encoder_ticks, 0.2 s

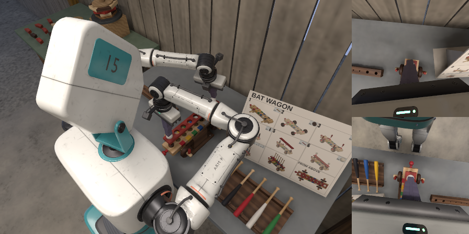R joints 101 0 -83 101 102 -94 104, 306 79 203, 1 1 -100, 2 100 1, 0. L joints 106 15 -100 76 86 -82 -105, 600 76 206, 34 8 -94, 25 -97 1, 0. Torso joints 327. Base. Camera -34 -402 987, 41 50 -76, 71 -70 -9
3197,2043,1104,3200,3205,977,3233,0,3250,2221,911,2911,3031,1111,857,0,327,0,0,2048

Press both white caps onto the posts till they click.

3200,2040,1108,3193,3214,969,3229,0,3256,2218,917,2903,3041,1098,848,1,326,0,0,2048
